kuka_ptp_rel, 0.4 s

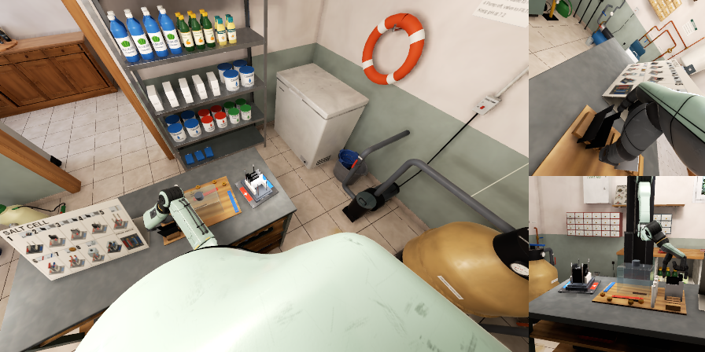R joints 0 16 85 32 -80 -77, 633 105 105, 20 -6 -98, 29 96 0, 58, tips 20 4 149, 20 108 150, 7 53 88, -13 48 78. Torso joints 831. Base. Camera 84 -49 940, 43 -39 -82, -67 -74 0

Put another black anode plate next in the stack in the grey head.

PTP_REL {A1 0.01, A2 -0.14, A3 -2.15, A4 0.25, A5 1.93, A6 -1.27}
GRIP(59.0)
SET_thumb({thumb_x 0.9, thumb_y -3.2, thumb_z -0.2})
SET_index({index_x 0.0, index_y 3.7, index_z -0.2})
SET_middle({middle_x -0.6, middle_y -0.1, middle_z 2.4})
SET_ring({ring_x 0.0, ring_y -0.6, ring_z 1.6})
